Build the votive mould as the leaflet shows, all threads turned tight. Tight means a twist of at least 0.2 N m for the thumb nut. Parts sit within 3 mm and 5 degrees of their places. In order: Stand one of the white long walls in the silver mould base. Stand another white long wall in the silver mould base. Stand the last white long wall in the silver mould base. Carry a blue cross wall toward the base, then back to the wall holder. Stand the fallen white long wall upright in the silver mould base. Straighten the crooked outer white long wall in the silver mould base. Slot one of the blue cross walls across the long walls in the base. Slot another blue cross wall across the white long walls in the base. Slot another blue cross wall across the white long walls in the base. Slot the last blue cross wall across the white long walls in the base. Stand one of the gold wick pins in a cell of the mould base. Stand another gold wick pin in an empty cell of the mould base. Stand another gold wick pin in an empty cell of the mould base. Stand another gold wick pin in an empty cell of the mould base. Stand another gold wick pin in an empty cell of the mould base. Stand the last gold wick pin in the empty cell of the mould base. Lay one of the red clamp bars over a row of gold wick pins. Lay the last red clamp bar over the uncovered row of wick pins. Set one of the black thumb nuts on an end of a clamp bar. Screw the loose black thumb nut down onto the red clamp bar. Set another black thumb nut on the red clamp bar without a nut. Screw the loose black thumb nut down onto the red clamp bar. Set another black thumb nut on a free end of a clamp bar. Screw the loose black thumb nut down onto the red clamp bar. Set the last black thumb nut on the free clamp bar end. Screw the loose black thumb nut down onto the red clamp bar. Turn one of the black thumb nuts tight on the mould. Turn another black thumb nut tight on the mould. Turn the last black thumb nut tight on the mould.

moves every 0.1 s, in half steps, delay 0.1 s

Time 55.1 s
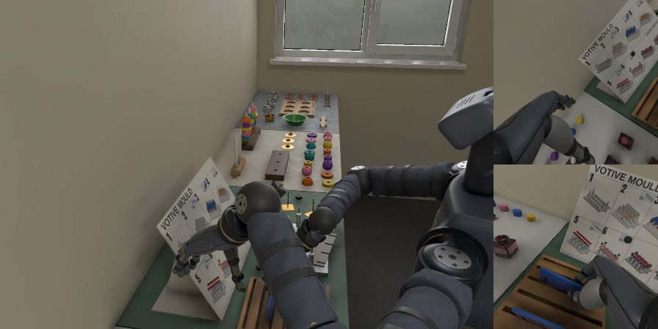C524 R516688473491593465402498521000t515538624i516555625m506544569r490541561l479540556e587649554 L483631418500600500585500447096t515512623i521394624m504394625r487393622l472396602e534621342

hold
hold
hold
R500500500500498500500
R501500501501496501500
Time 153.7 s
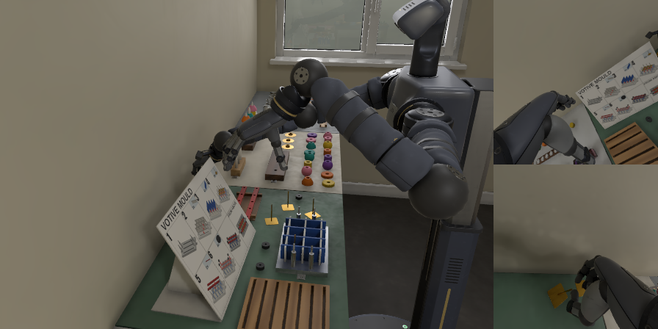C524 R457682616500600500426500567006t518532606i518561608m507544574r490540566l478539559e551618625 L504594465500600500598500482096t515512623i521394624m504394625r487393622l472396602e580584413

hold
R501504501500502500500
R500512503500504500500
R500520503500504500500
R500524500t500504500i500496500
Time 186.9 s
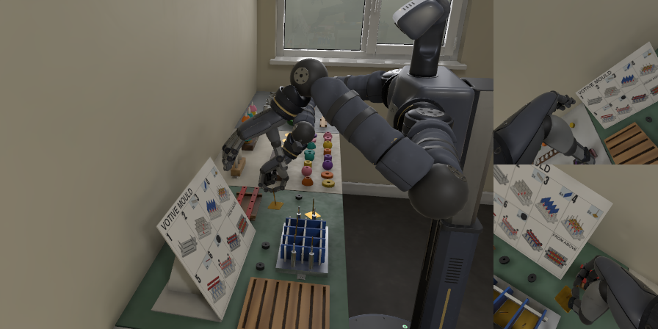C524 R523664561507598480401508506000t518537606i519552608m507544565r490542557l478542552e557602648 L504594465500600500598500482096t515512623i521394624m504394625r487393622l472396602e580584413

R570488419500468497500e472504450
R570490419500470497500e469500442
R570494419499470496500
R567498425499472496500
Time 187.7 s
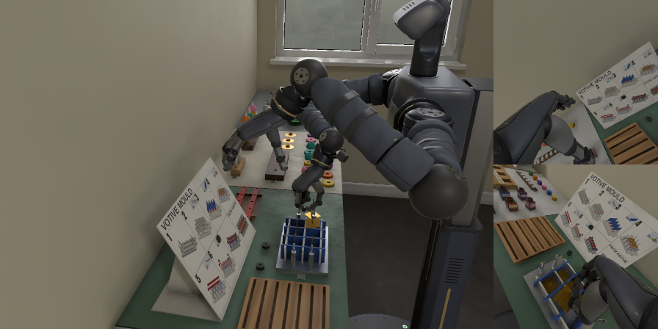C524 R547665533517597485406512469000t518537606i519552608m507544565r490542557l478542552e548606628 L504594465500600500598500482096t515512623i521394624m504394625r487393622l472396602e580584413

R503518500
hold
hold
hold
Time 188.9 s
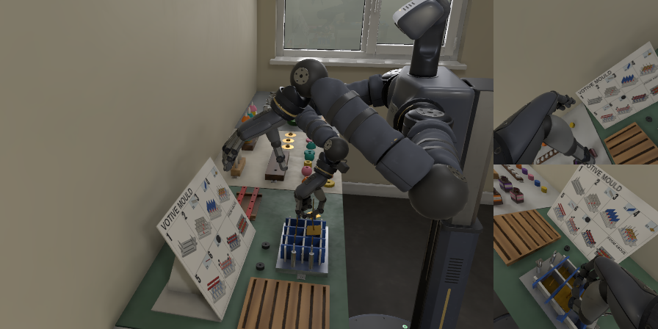C524 R547670533514598486402512484000t518537606i519552608m507544565r490542557l478542552e548610623 L504594465500600500598500482096t515512623i521394624m504394625r487393622l472396602e580584413

R496506498
R493508495
R493508495501500499500
R497508497
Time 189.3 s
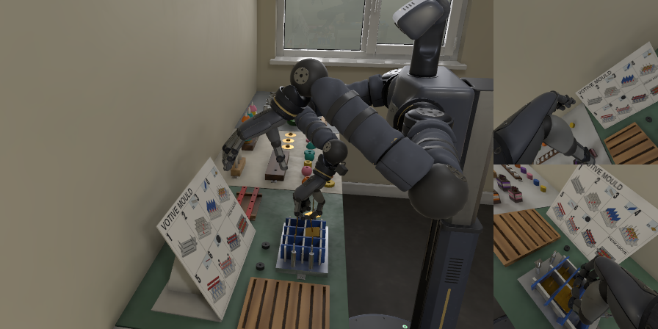C524 R546672532515598487402512484000t518537606i519552608m507544565r490542557l478542552e548611622 L504594465500600500598500482096t515512623i521394624m504394625r487393622l472396602e580584413

R503510500497500503500
R507516505495500507500
R509522508491500511500
R511526509489500515500
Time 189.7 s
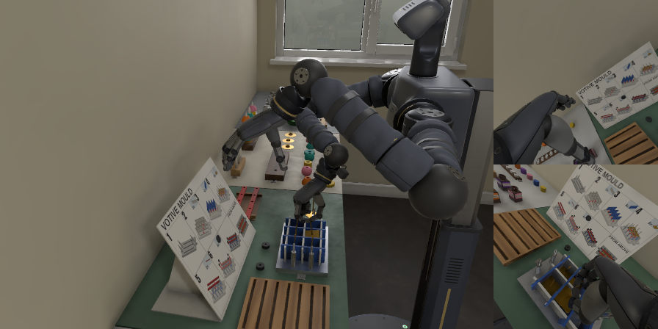C524 R546675533510598483402507484000t518537606i519552608m507544565r490542557l478542552e549614623 L504594465500600500598500482096t515512623i521394624m504394625r487393622l472396602e580584413

R511530509489500515500
R508530506491500514500e513526512
R507528505491500511500e512522511
R505524503492500509500e512520508
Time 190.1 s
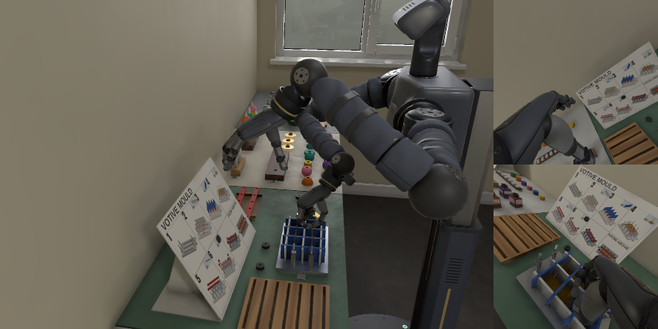C524 R548681534501597476401497484000t518537606i519552608m507544565r490542557l478542552e552620626 L504594465500600500598500482096t515512623i521394624m504394625r487393622l472396602e580584413

R504516502
R501510501
hold
hold
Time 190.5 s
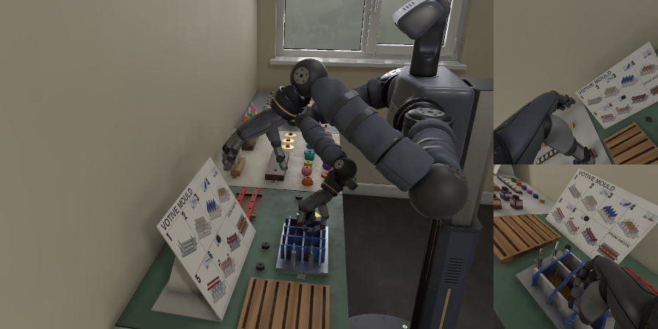C524 R548684534498597475402494484000t518537606i519552608m507544565r490542557l478542552e554622627 L504594465500600500598500482096t515512623i521394624m504394625r487393622l472396602e580584413

hold
Rt500502500i500498499
Rt499500500i500499500
Rt500498500i500502500
Rt501497500i500503500
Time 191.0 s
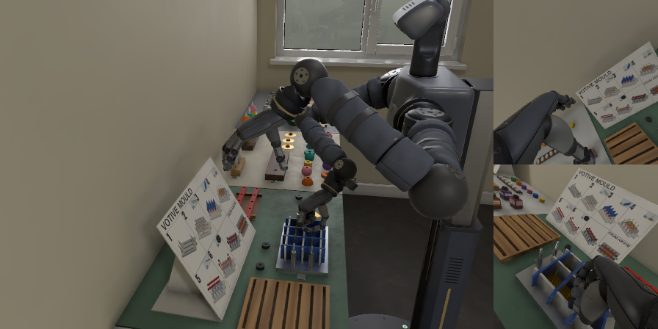C524 R548684534498597475402494484000t517537606i519552608m507544565r490542557l478542552e554622627 L504594465500600500598500482096t515512623i521394624m504394625r487393622l472396602e580584413

Rt501496500i500504500
Rt500494501i499508500m500500502r500500502l500500501
Rt500497500m500499505r500500503l500498504
Rt499500500m500499507r500499504l500499503
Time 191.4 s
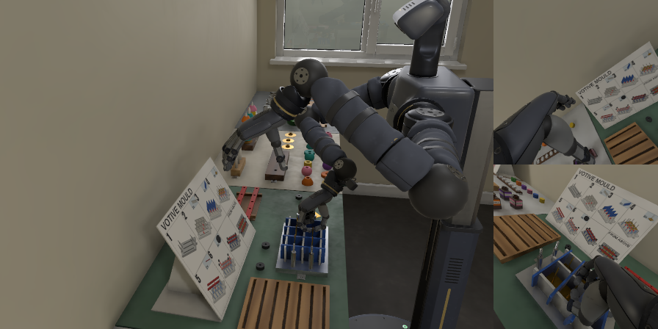C524 R548684534498597475402494484005t518531607i519559608m507544566r490542558l478541553e554622627 L504594465500600500598500482096t515512623i521394624m504394625r487393622l472396602e580584413

Rr500500504l501498505
Rt500501500m500500504l501499504
Rr500500502l501499503
Rr500500502l500500502
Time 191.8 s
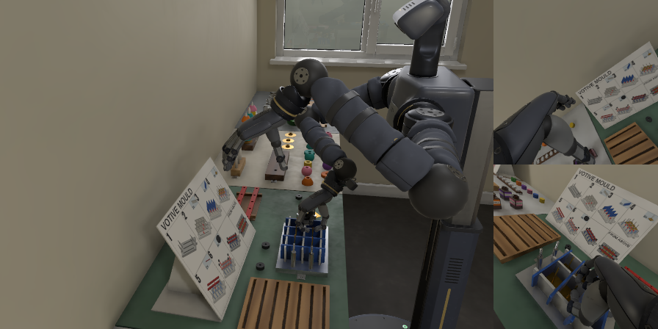C524 R548684534498597475402494484005t517532606i518562608m507543573r490542563l479539558e554622627 L504594465500600500598500482096t515512623i521394624m504394625r487393622l472396602e580584413

R500492500
R501480501r500499501
R501470507501496501500m499500501r500499501
R502464514503486503500
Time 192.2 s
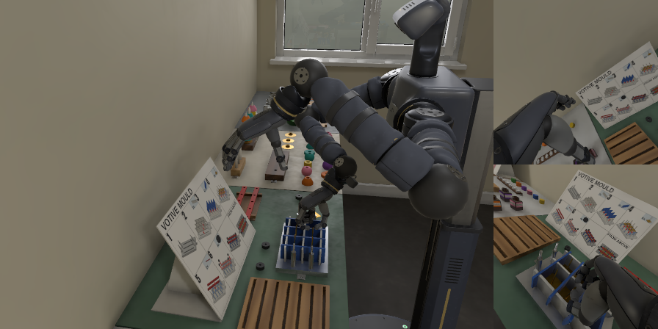C524 R548680535498597475402494483005t518532606i518562608m506543574r490541565l478539560e553620628 L504594465500600500598500482096t515512623i521394624m504394625r487393622l472396602e580584413

R505468536505472503500r500499501e494444548
R509478564508458503500e507426580
R510488590511448506500e524412602
R512494604511442506500e541404606
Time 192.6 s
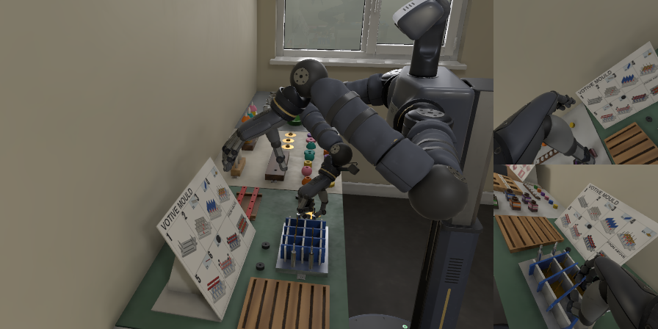C524 R550675547501598481411492456005t518532606i518562608m506543574r490540566l478539560e555605643 L504594465500600500598500482096t515512623i521394624m504394625r487393622l472396602e580584413

R515496607512440505500e552402604
R515500607512440505500e567418596
R515504604514438506500e570430582 Le501498499
R515508604514438506500e558422556
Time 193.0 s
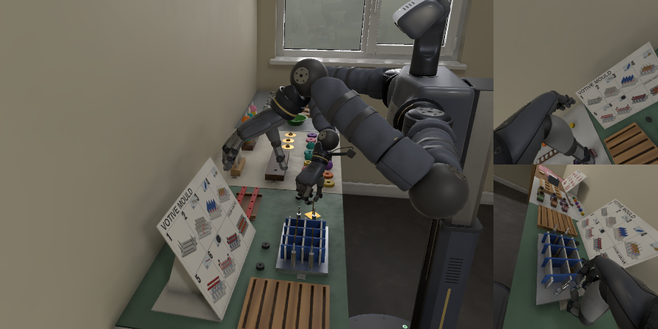C524 R554675570502600491439495421005t518532606i518562608m506543574r490540566l478539560e568588663 L504594465500600500598500482096t515512623i521394624m504394625r487393622l472396602e580583413

R512510589512448505500e531422523
R506514564508462503500e511442503
R506518543507472502500e508476503
R503518530506478500500e508498506
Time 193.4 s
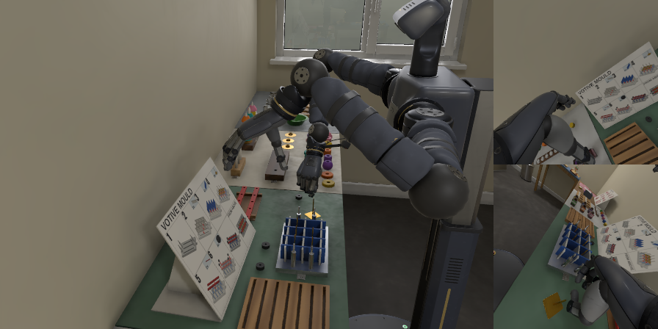C524 R556678585500600498466498406005t518532606i518562608m506543574r490540566l478539560e574577667 L504594465500600500598500482096t515512623i521394624m504394625r487393622l472396602e580584413

R503522516504486502500e500508503
R501522507501492501500e493514495
Re495508497
hold
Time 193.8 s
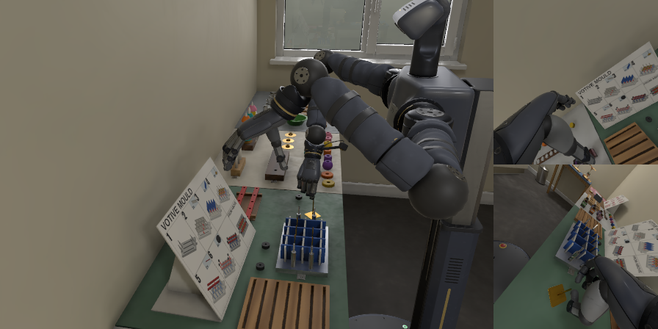C524 R556682587500600499473499404005t518532606i518562608m506543574r490540566l478539560e574579667 L504594466500600500598500482096t515512623i521394624m504394625r487393622l472396602e580584413

hold
hold
R503506500503498500500
R503514500
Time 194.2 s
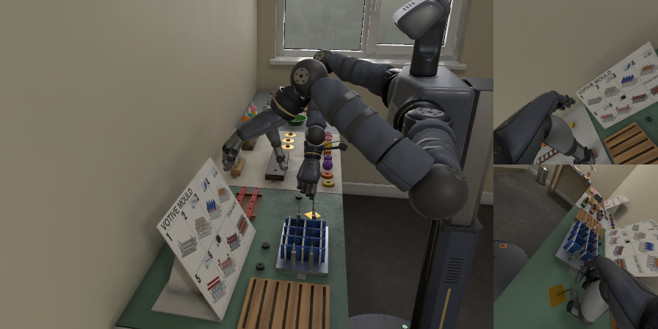C524 R556682587500600500473500404005t518532606i518562608m506543574r490540566l478539560e573579667 L504594465500600500598500482096t515512623i521394624m504394625r487393622l472396602e580584413

R501520499
R501524499t500504500i500495500
R501522499t500505500
R500516500i501495500
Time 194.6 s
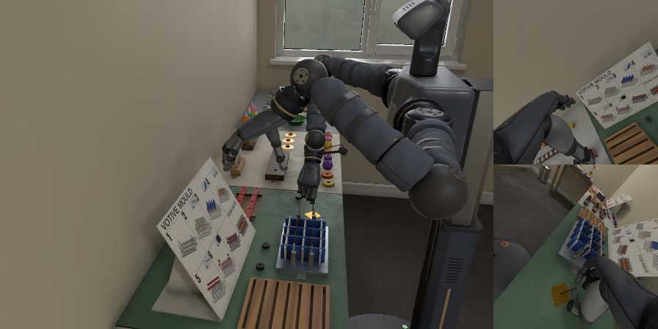C524 R557687587500600501473501404001t518535607i518559608m506543574r490540566l478539560e573584667 L504594465500600500598500482096t515512623i521394624m504394625r487393622l472396602e580584413

R500508500i501494500
Ri501494500
R500500500t500501500i500495499
Rt500498500i500499499
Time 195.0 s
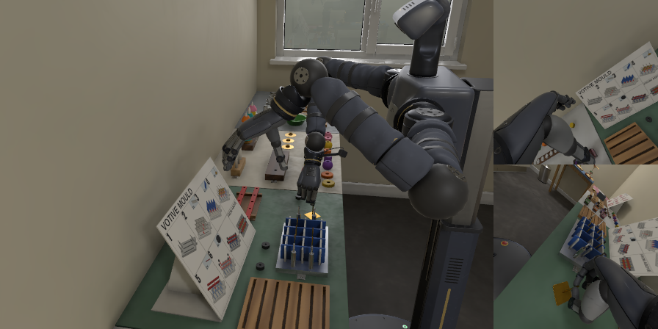C524 R557688587500600501473501404000t518537607i519553609m506543574r490540566l478539560e573585667 L504594465500600500598500482096t515512623i521394624m504394625r487393622l472396602e580584413

Rt500501498i500498498m500500499r500500499l500500499
Ri501497498m500500497r500500497l501500497
R500498500t501504498i501496498
R500486500500504500500m500500497r500500497
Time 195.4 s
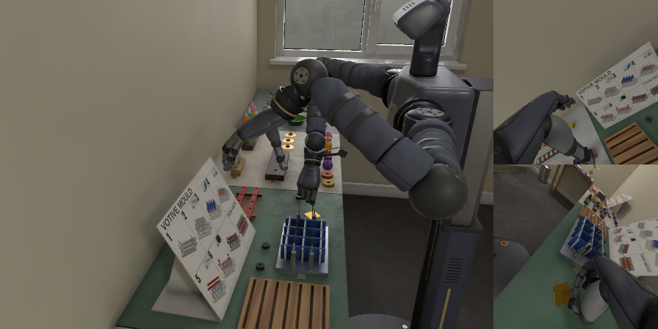C524 R556688587500600501473501404000t518537606i519552607m506543572r490540564l479539557e573585667 L504594465500600500598500482096t515512623i521394624m504394625r487393622l472396602e580584413

R500468497501508499500i500497499m500500497r500500497l500500498
R498442486501516499500t500503499m500500497l500500498e526488520
R494420473504524499500m500500497r500500497l500500498e537504529
R494414452504528496500t500504498i501496498m500500497l500501498e518524514
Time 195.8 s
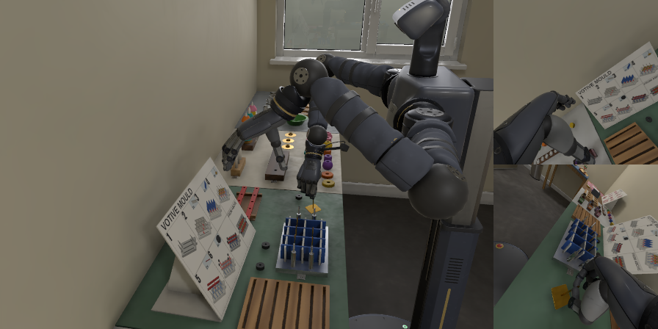C524 R556677584501600502462502407000t518537606i519552608m506543568r491540560l479539555e578583671 L504594465500600500598500482096t515512623i521394624m504394625r487393622l472396602e580584413

R490416431504532496500m500500497r499501498e477522483
R485424417504532496500
R483432408506532498500m500501498l500501499
R483444403506534498500r500501499
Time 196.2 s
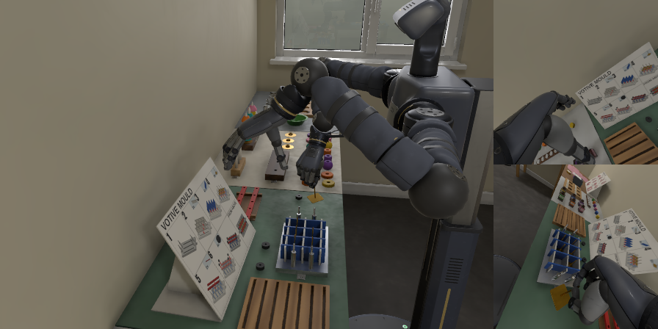C524 R553660568505600505442507419000t517537606i520552608m506544565r490541559l478540553e567586662 L504594466500600500598500482096t515512623i521394624m504394625r487393622l472396602e580584413

R483456400504534499500
R485480411503528497500e427500394
R489508427503524497500
R491540454503524497500
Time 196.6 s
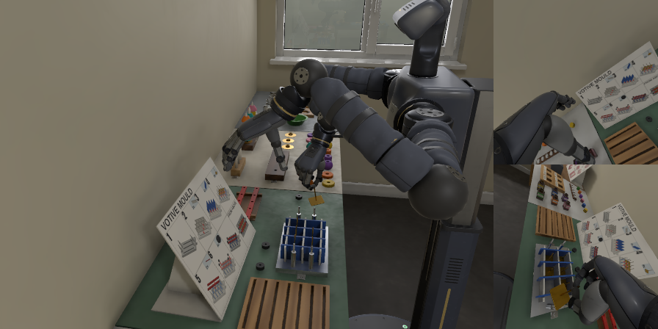C524 R550656549508599507427511433000t517537606i520552608m506544564r490541558l478541553e551587641 L504594465500600500598500482096t515512623i521394624m504394625r487393622l472396602e580584413

R494562476501522499500
R498560491501516499500
R500542497500510500500
R501520501501504501500
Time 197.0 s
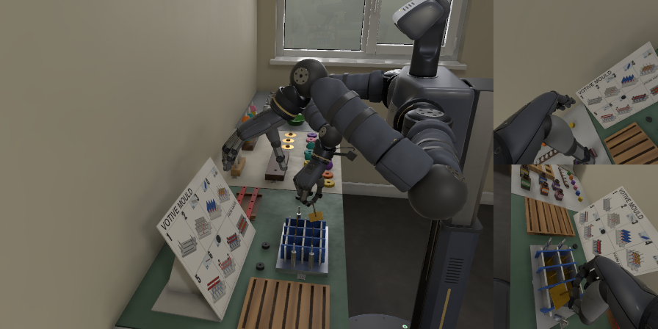C524 R549667546511599507419513443000t517537606i520552608m506544564r490541558l478541553e549597634 L504594466500600500598500482096t515512623i521394624m504394625r487393622l472396602e580584413

hold
hold
R500502500501502501500
R500504500503506503500
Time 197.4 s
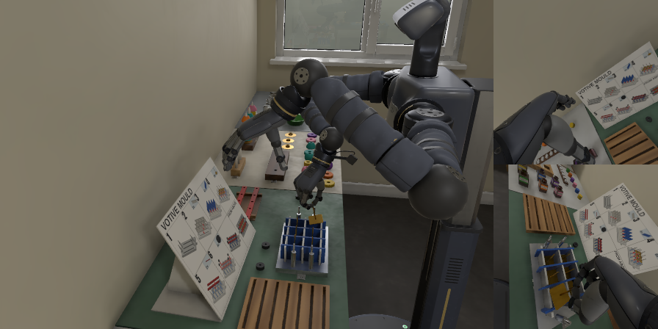C524 R549668546510599508418513444000t517537606i520552608m506544564r490541558l478541553e549598634 L504594465500600500598500482096t515512623i521394624m504394625r487393622l472396602e580584413

R500506500505512506500e491500478
R500508500507516507500
R500508500507514507500
R500506500505510506500
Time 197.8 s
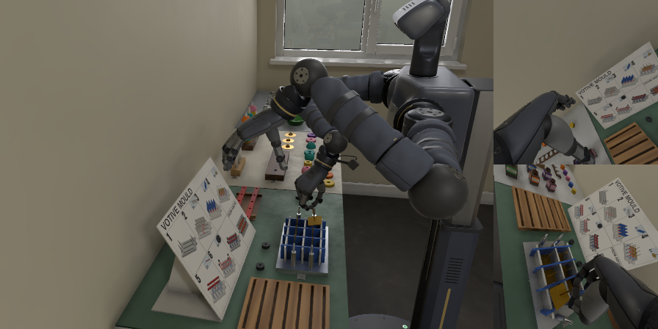C524 R549669546506599511413511452000t517537606i520552608m506544564r490541558l478541553e547599629 L504594465500600500598500482096t515512623i521394624m504394625r487393622l472396602e580584413

R500504500
R500506500
R495508497
R492508494
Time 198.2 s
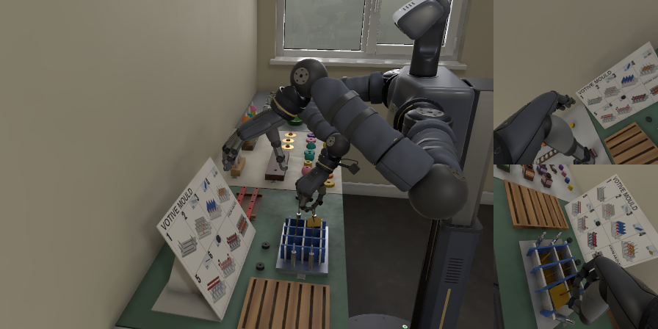C524 R548671546505599512412510454000t517537606i520552608m506544564r490541558l478541553e547600627 L504594465500600500598500482096t515512623i521394624m504394625r487393622l472396602e580584413

R495506494
R497508497
R501512501497500503500
R505516506495500507500
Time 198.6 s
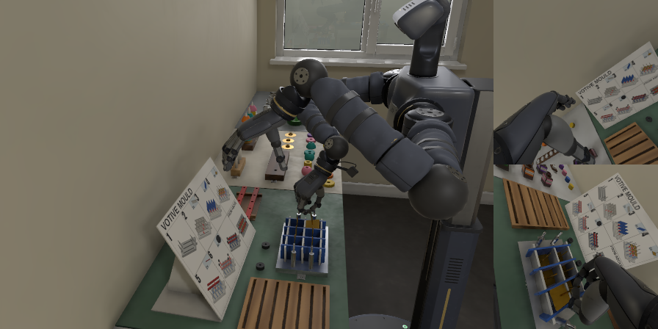C524 R547673545504599512412509454000t517537606i520552608m506544564r490541558l478541553e547601627 L504594465500600500598500482096t515512623i521394624m504394625r487393622l472396602e580584413

R511522509492502509500
R512526508491502514500
R512530508489500515500
R508530506489500515500
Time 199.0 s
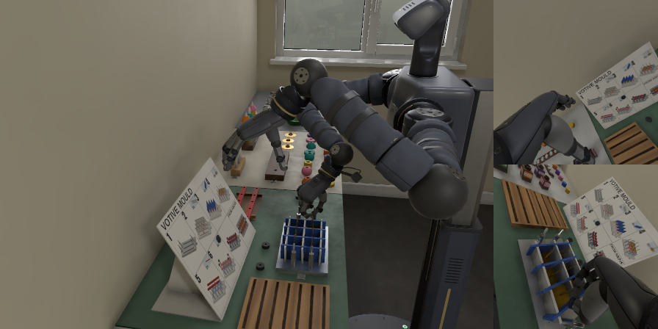C524 R549678546495600506411499454000t517537606i520552608m506544564r490541558l478541553e549608629 L504594465500600500598500482096t515512623i521394624m504394625r487393622l472396602e580584413

R505528506491500514500t502504499r500501499l500500499e511526509
R507522505492500509500
R504516502
R501510501499500501500
